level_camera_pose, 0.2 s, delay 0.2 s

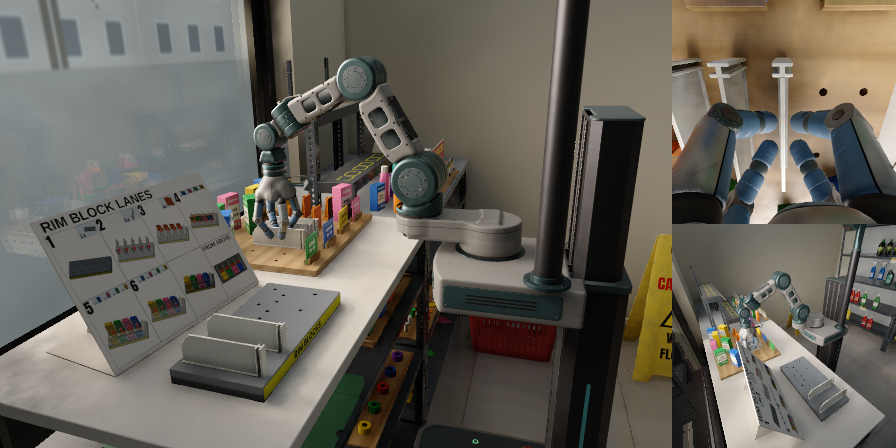R -174 462 1361, 0 100 0, -91 0 -41, 26, tips 0 -23 157, 22 0 157, 0 22 158, -23 0 157. Base. Camera 1395, -1 31 95, 100 4 0
R457615590500600500409500459026t500500500i500500500m500500500r500500500 B500500500

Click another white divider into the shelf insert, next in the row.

R457615590500600500409500459015t500505500i496500500m500494500r505500500
